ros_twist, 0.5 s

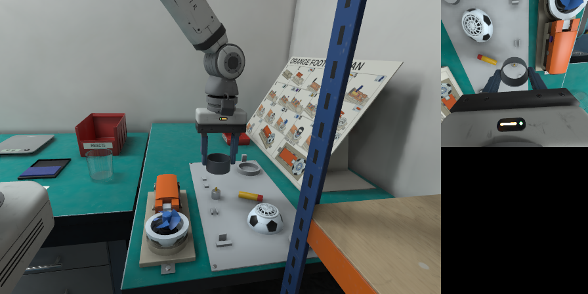R 194 -476 120, 0 0 -100, -1 100 0, 58. Base. Camera -334 -360 359, 91 -20 -36, -20 -98 5

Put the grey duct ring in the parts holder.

twist: {linear: {x: 0.116, y: -0.105, z: -0.123}, angular: {x: 0.00, y: 0.00, z: 0.00}}
gripper: {position: 0.049}
cmd_vel: {linear: {x: 0.000, y: 0.000}, angular: {z: 0.000}}
